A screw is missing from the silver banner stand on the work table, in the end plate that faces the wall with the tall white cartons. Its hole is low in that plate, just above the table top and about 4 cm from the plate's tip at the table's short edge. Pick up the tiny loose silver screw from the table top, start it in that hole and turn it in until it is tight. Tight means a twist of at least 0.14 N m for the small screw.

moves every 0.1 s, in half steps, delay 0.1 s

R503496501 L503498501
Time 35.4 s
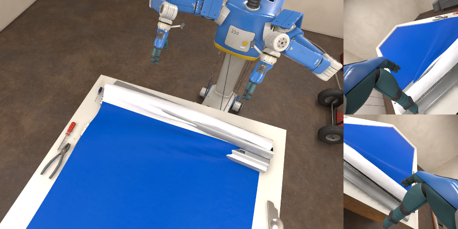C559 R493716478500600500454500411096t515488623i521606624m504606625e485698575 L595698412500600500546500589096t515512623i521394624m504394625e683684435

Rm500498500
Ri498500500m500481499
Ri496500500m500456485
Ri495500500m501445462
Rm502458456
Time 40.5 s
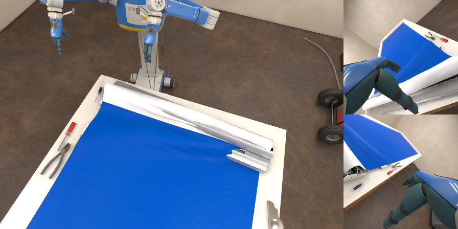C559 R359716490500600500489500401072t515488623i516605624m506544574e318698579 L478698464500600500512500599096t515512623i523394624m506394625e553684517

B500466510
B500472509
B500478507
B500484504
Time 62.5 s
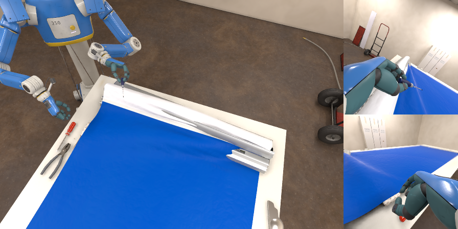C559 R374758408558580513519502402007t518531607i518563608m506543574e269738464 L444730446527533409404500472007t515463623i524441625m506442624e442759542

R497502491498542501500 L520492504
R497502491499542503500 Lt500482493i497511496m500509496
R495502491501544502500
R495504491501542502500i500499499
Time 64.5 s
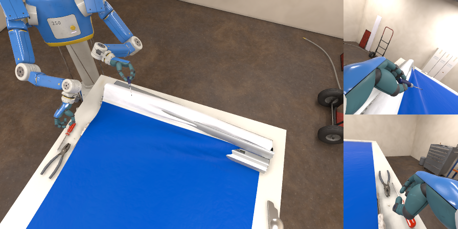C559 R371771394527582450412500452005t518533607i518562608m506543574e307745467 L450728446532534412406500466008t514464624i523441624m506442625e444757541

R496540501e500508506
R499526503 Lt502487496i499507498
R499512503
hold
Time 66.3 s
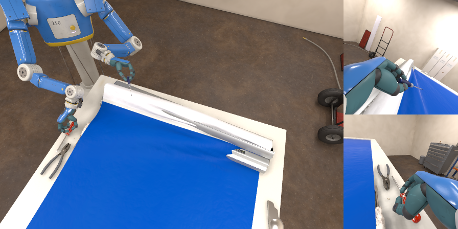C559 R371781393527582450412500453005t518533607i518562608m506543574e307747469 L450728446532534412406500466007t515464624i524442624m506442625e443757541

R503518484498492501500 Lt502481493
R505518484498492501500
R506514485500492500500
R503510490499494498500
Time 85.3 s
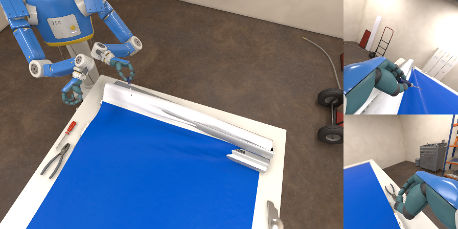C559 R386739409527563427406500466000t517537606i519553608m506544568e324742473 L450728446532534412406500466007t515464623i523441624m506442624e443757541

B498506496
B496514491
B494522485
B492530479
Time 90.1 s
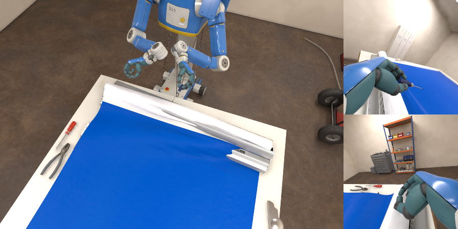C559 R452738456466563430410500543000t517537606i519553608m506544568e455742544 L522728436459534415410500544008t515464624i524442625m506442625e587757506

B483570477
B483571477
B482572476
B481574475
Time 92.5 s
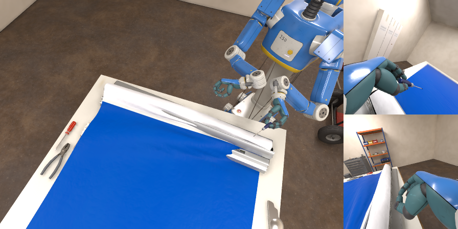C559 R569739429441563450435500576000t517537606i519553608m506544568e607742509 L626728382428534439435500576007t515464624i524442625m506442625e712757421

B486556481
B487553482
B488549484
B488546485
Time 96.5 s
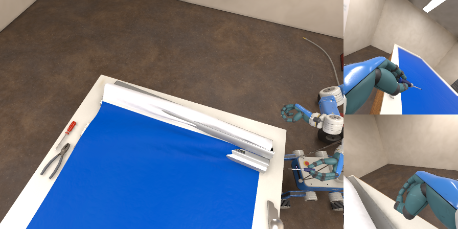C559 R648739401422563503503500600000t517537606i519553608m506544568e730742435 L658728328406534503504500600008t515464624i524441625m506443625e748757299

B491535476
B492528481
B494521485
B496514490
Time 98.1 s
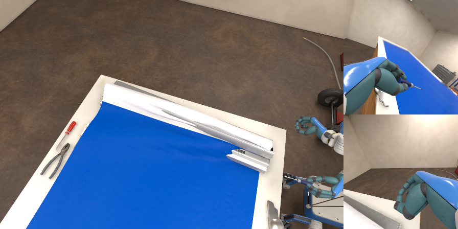C559 R661738386426563525532500595000t517537606i519553608m506544568e749742395 L650728313411534530532500595007t515464624i524442625m506442625e728757259

B493543471
B495531480
B497517489
hold
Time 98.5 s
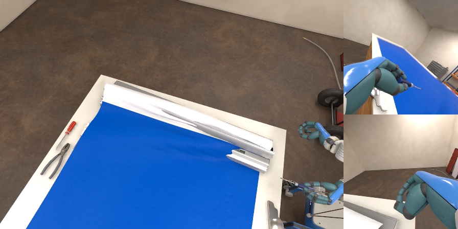C559 R663738380429563531540500592000t517537606i519553608m506544568e753742383 L646729309414534538540499592007t515464624i524442625m506442625e720757250

hold
hold
hold
hold
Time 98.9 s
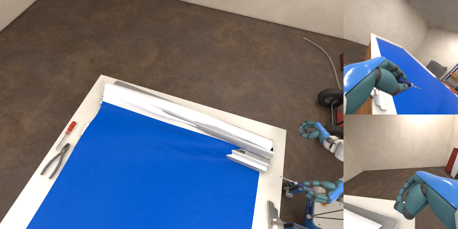C559 R664739383429563531540500591000t517537606i519553608m506544568e753743383 L646728311414534538541500591007t515464624i524442625m506442625e719757250

hold
hold
hold
hold
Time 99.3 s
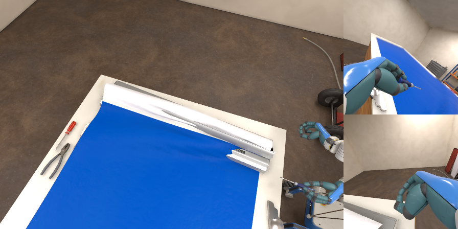C559 R664739381429563531540500592000t517537606i519553608m506544568e753742382 L646728309414534538540500591007t515464624i524442625m506442625e719757249

hold
R503508501
R499520498
R495542498
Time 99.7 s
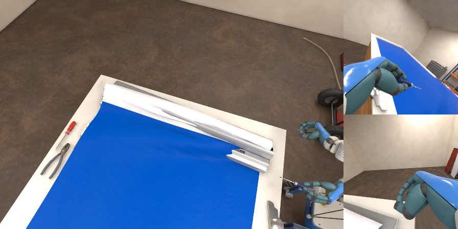C559 R664739381429563531540500592000t517537606i519553608m506544568e753742382 L646728310414534538540500591007t515464624i524442625m506442625e719757249

R493560498
R490578497
R488590496500498500500
R486598496e513522483
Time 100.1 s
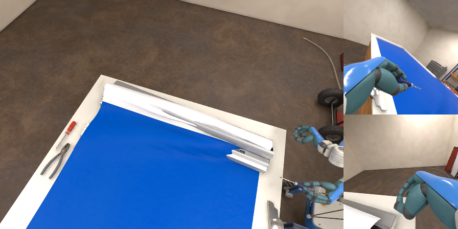C559 R662750381429563531540500591000t517537606i519553608m506544568e755746379 L646728310414534538540500591007t515464624i524442625m506442625e719757249

R488598496e509518482
R487598494e503508484
R487596494e497500486 Lt502487496i498508497
R488586496e490488491
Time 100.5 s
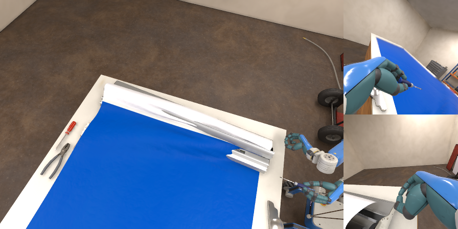C559 R659769379429563531540500592000t517537606i519553608m506544568e757750376 L646728310414534538540500591007t515464624i524442625m506442625e719757249

R490574497e486482490
R493552498498498501500e489484491
R498534501e491490492
R502516499e496496495
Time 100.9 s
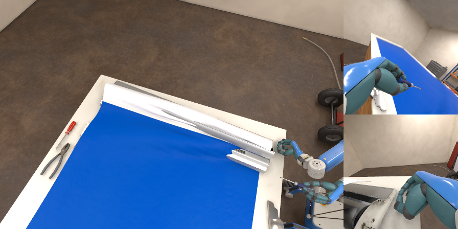C559 R656785379428562531540500592000t517537606i519553608m506544568e755748374 L646728310414534538540500591008t515464624i524442625m506443625e719757249

hold
hold
hold
hold
R501496502
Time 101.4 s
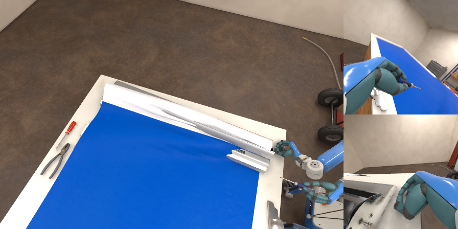C559 R656787378428563530539500592000t517537606i519553608m506544568e755747374 L646728310414534538540500591008t515464624i524442625m506443625e719757249

R497496503e490488497
R493496504e486482496
R491496505e484478495
R491500505499500498500e484480491
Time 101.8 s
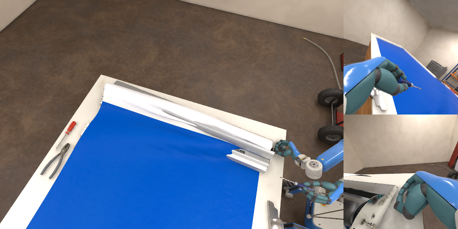C559 R654787379428563530539500592000t517537606i519553608m506544568e754746374 L646728310414534538540500591008t515464624i524442625m506443625e719757249

R489498506e485480488
R493498504e486484490
R495496504e489484493
hold
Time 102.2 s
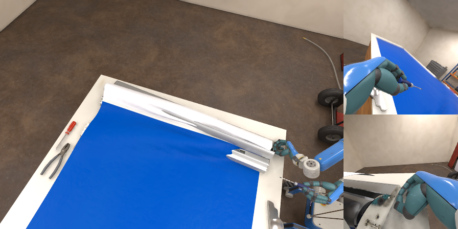C559 R652788379429563530539500592000t517537606i519553608m506544568e751742373 L646728310414534538540500591008t515464624i524442625m506443625e719757249

hold
hold
R503496501501502502500
hold
R502496499501506502500e493484486
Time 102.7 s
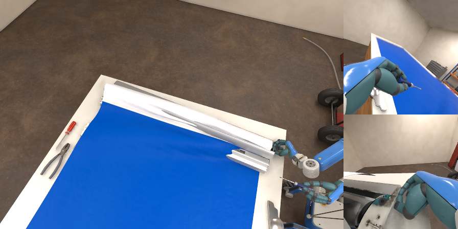C559 R652788380429563530539500592000t517537606i519553608m506544568e751741372 L646728310414534538540500591008t515464624i524442625m506443625e719757249

R504498501501508502500e487482481
R502496499501510504500e485478469
R502496499502510506500
R502496499502510506500
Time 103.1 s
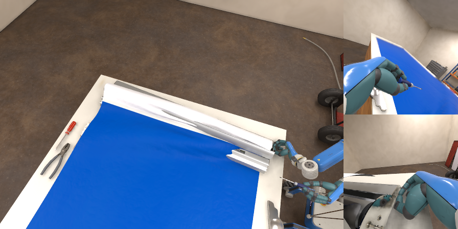C559 R652788380429562534544500590000t517537606i519553608m506544568e749739369 L646728310414534538540500591008t515464624i524442625m506443625e719757249

R503496501501508504500
R503496501501506502500 Lt500487496i498509497
R504496501501504502500
hold
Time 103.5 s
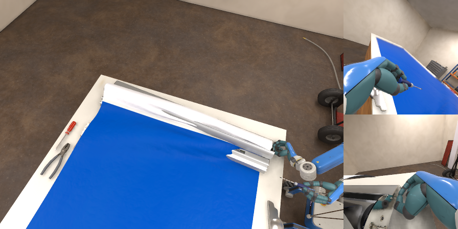C559 R651788380430559539548500588000t517537606i519553608m506544568e748736363 L646728310414534538540500591008t515465624i524442625m506443625e719757249

hold
hold
Lt502488496i499507497m501504498
hold
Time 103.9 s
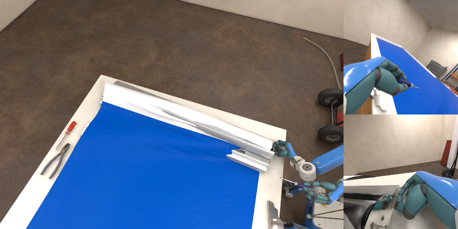C559 R651787380430559540549500587000t517537606i519553608m506544568e747736362 L646728310414534538540500591008t514465624i523442625m506442625e719757249

R505496502
hold
Lt501487495i498508497
R505496502
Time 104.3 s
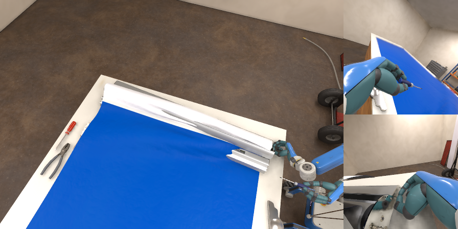C559 R651788380430559540549500587000t517537606i519553608m506544568e747736362 L646728310414534538540500591008t514465624i524442624m507442625e719757249

Lt502486495m499505498
Lt502484495i498509497m499506498
Lt503481494i498510496m499507497
R503496501 Li498511496
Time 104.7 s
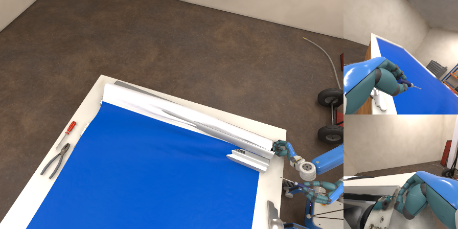C559 R651788380430559540549500587000t517537606i519553608m506544568e748736362 L646728310414534538540500591008t514465624i523442625m506442625e719757249

R500496500 Lt502482494
R502496499 Lt502484494i499510496
Lt502485494m500506497
Lt502486495i499509496
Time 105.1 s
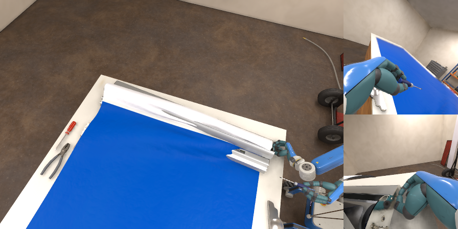C559 R651788380430559540549500587000t517537606i519553608m506544568e747735360 L646728310414534538540500591007t514464624i523442625m506442625e719757249

Lt502487496i498508497m500505498
Lt502485495i498508497
Lt502484495i498509497m500506498
hold
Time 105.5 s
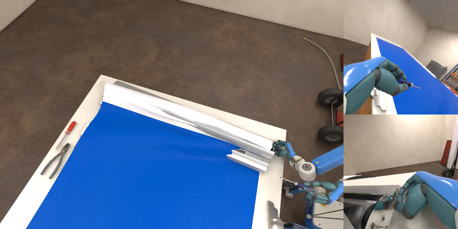C559 R651788380430559540549500587000t517537606i519553608m506544568e747735361 L646728310414534538540500591008t514465624i523442624m506442625e719757249

R503496503
Lt502485495m499506497
R503496501 Lt502487496i498508497
R503496501 Lm500505498
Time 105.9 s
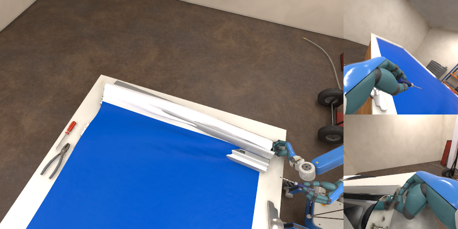C559 R651788380430559540549500587000t518537606i519552608m506544568e747735360 L646728310414534538540500591008t514464624i524442625m507442625e719757249

Rt500502500 Lt502488496
Lm500504498
hold
hold
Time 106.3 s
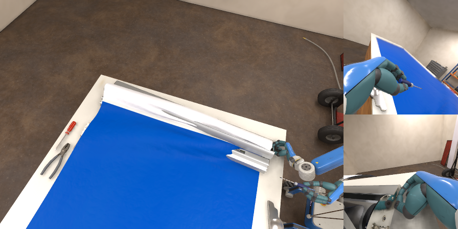C559 R650788380430559540549500587000t518538606i519552607m506544568e747735359 L646728310414534538540500591008t515465624i523442625m507442625e719757249

R507494502i500498499
R508492499 Lt502487495
R514488497 Lt502486495m500505498
R521486493
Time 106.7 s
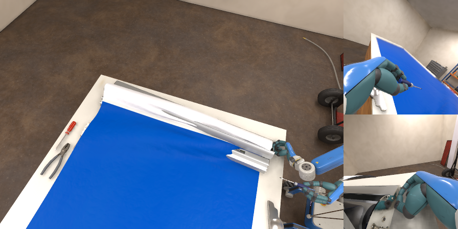C559 R651787380430559540549500587000t518538606i519552607m506544568e747735360 L646728310414534538540500591008t515465624i523442625m506442625e719757249

R526486495 Lt502484495i499509497m500506498
R527486493 Li499510496m499506497
R523488494
R517490494 Li498509496
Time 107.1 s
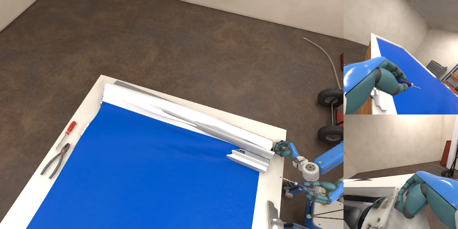C559 R654785379430559539549500587000t518538606i519551607m506544568e749739369 L646728310414534538541500591007t515464624i524442625m507442625e719757249

hold
hold
hold
hold
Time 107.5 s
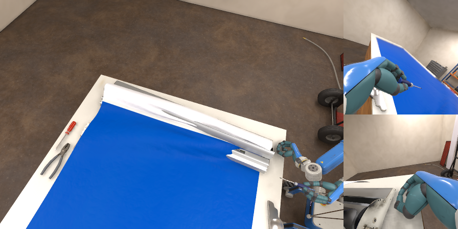C559 R656785378430559540549500587000t518538606i519551607m506544568e750740371 L646728310414534538540500591007t515464624i523442624m506443625e719757249

hold
R502496499
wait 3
R504496507499500498500
R507496514498498494500e497494516
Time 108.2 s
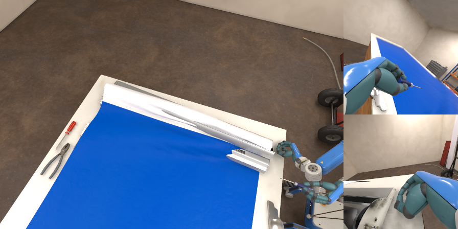C559 R656785378430559540549500587000t518538606i519551607m506544568e750740370 L646728310414534538540500591007t515464624i523442624m506443625e719757249

R509498527495496491500e498496532
R510498537494494487500
R514502546490494482500
R514500552488492479500
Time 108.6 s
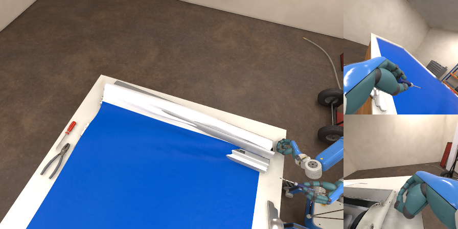C559 R657785381432564537547500588000t518538606i519551607m506544568e750740376 L646728310414534538541500591007t515464624i523442624m506443625e719757249

R516500558488492477500
R515502556488492479500t500502498i500499500
R516504552491492480500
R515504544492492484500
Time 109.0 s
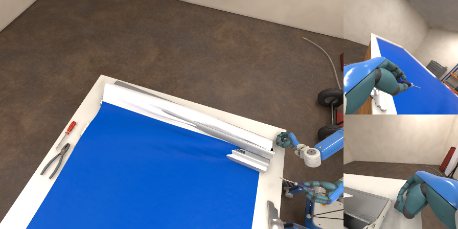C559 R659786392441575528543500590000t517538606i519552607m506544568e752740387 L646728310414534538541500591007t515464624i523442624m506443625e719757249

R514504533494496487500
R513506525496498493500
R514506516
R512506511t500501501i500498499
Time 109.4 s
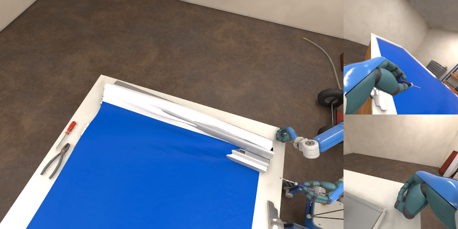C559 R661788398447582523540500592000t517539605i519552608m506544568e754740392 L646728310414534538540500591007t515464624i523442624m506443625e719757249

R510504505500500500500e500498506 Lt502483494m500505498
R508502504
hold
hold
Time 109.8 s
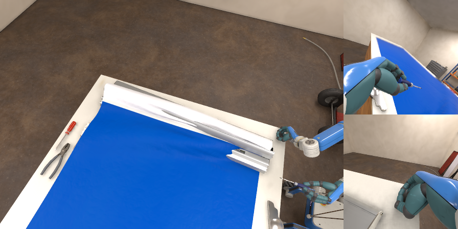C559 R663789400447582523539500592000t517539606i519552608m506544568e755740394 L646728310414534538540500591007t515464624i523442624m506443625e719757249

R503498501
hold
hold
Ri500499499
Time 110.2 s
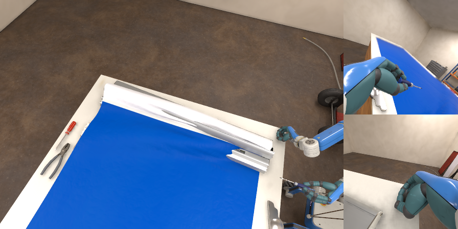C559 R663789400447582523539500592000t517539606i519552608m506544568e756740395 L646728310414534538540500591007t515464624i523442624m506443625e719757249

Rt501498500i500503499m500500502
Rt500494502i499508500m500499504
Rt500493502i499509500
Rt500495500i499508500m500499503
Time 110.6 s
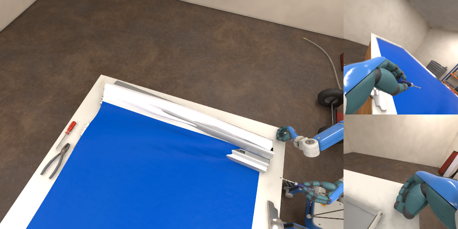C559 R663789400447582523539500592000t518536606i519557608m506543571e756740394 L646728310414534538540500591007t515464624i523442624m506443625e719757249

Ri499503500m500500502
Ri500501500m500501502
hold
Ri500499500
R504494501
R506490500
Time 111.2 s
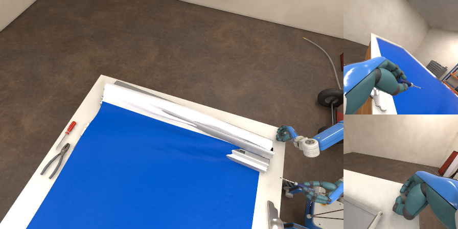C559 R663789400447582523539500592005t518533606i518562608m506543574e756740394 L646728310414534538540500591007t515464624i523442624m506443625e719757249

R510486499
R511484496
R513484495
R511486496
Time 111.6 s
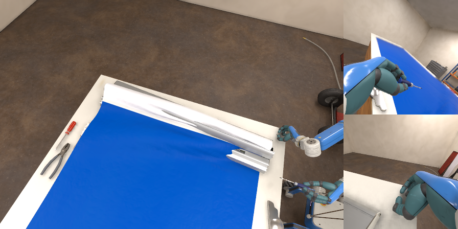C559 R664788399447582523539500592005t518533606i518561608m506543574e756740396 L646728310414534538540500591007t515464624i523442624m506443625e719757249

R509488497
R508492499
hold
hold
